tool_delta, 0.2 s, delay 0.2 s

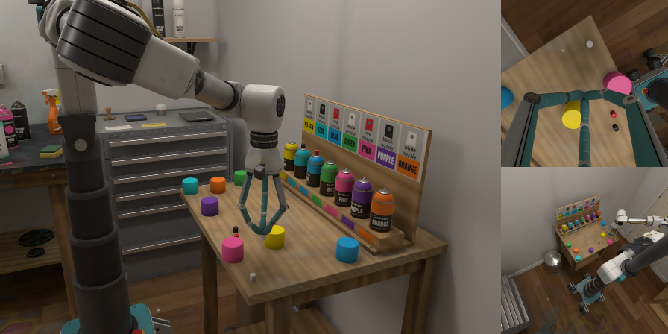R 30 438 813, 0 100 0, -80 0 61, 1, tips 0 -8 198, 5 3 198, -6 4 198. Base. Camera 1364, 0 33 94, 100 -1 0

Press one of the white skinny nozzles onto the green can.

R384504462500500500499t500509497i488493495m512493495 B500500500
